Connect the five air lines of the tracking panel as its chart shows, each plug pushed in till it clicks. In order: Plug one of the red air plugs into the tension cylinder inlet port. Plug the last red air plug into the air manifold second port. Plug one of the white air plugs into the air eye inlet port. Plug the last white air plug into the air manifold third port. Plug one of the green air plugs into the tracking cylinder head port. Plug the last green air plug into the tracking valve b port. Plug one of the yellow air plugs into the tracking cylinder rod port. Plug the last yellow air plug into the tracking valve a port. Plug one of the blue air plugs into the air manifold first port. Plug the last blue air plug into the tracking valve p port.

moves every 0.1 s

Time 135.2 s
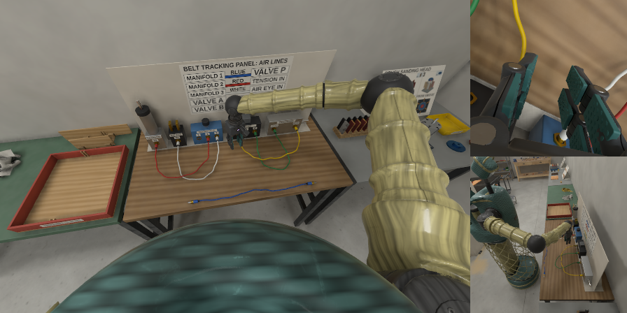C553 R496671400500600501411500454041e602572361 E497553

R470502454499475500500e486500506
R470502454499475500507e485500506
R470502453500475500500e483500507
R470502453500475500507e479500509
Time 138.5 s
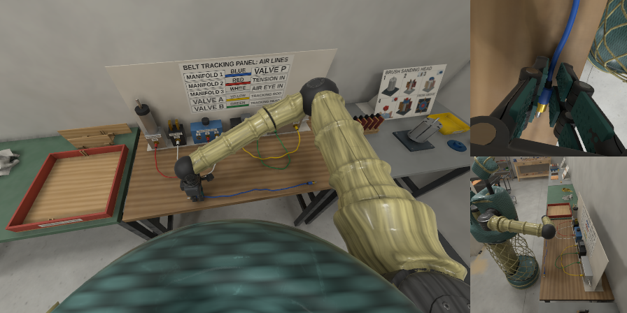C553 R455684336500600500506500400013e561580370 E497553

R497466526500519500500e513484500
R496471532500523500500e511485500
R496482535500524500500e507493499
R496490537500524500500e505498500
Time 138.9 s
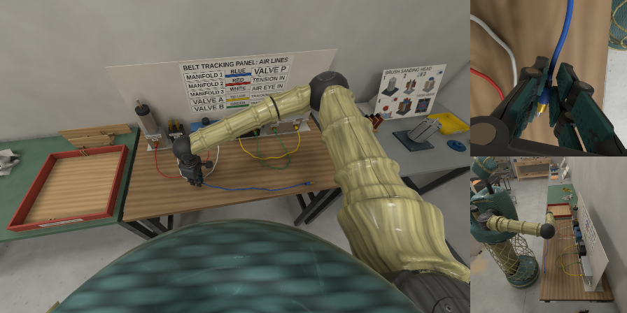C553 R454674349500600499476499403013e565576370 E497553

R495496537500524500500e503500500
R496500536500524500500e501505499
R495497538501524500500e499501500
R495500537501525500500e499504500
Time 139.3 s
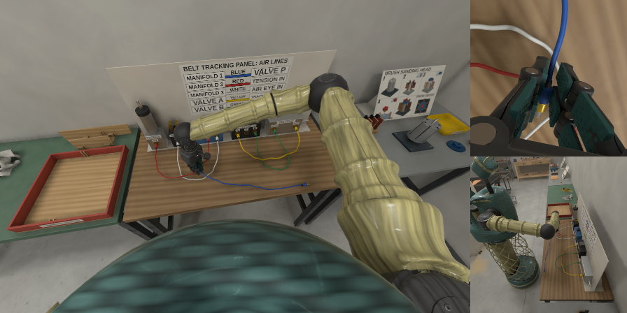C553 R452673367500600499439499421014e566577370 E497553

R495500537501525500500e499506500
R496498538501524500500e497503500
R496500537500524500500
R495500537500524501500
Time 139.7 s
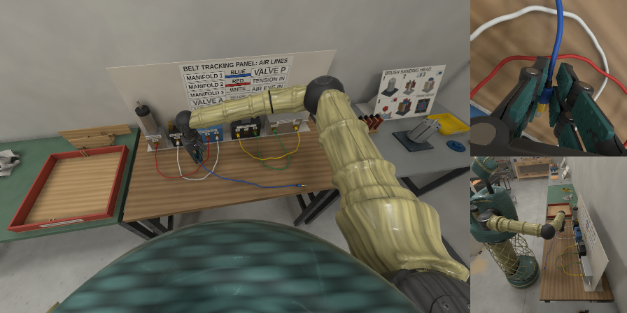C553 R450674383500600499415500448014e564579370 E497553

R496500538501524501500e492503501
R498504538501523500500e494509500
R501509536501521500500e493511500
R503513530501516500500
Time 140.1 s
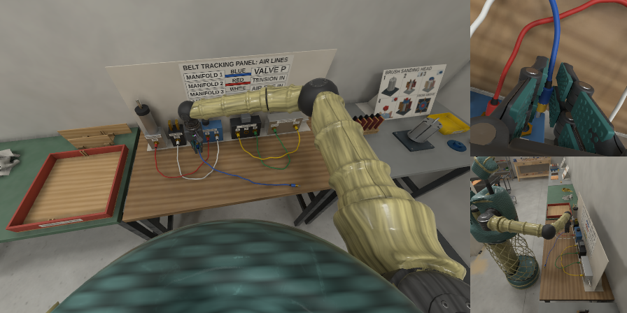C553 R449675399500600499402500479014e561581370 E497553

R503514520501510500500
R502508510
R501503503500501500500
R501500500
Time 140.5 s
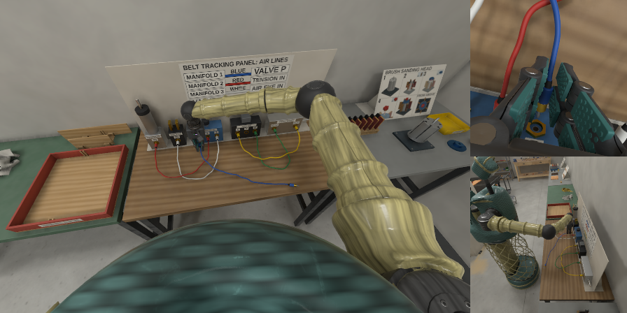C553 R450679404500600500401500485014e559583370 E497553

hold
hold
hold
R499499501
R498499503
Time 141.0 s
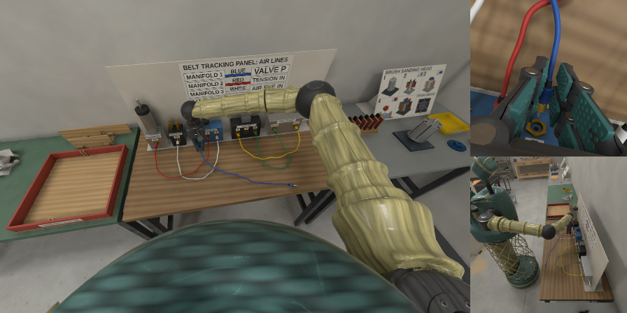C553 R450678404500600500401500485014e559583370 E497553

R497499504
R497499505
R498499505
R498499505e497502500
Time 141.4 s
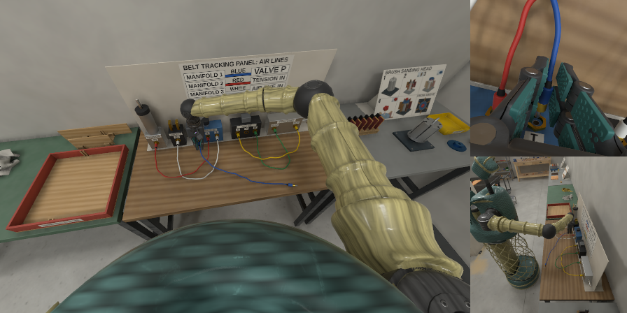C553 R449678406500600499401500485014e558583370 E497553

R498499505e500504499
R498500505
R499500505
R499500505
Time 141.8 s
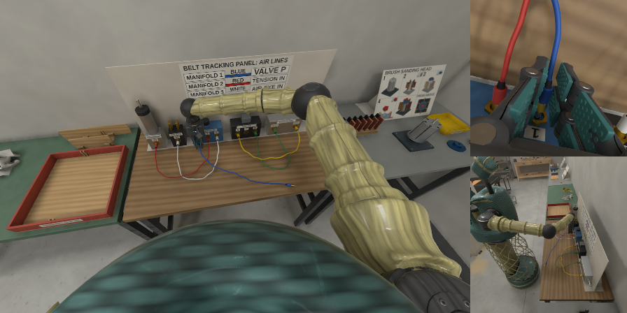C553 R449679408500600499401500485014e557585370 E497553

R499499506
R499499506
R499499506
R499499507
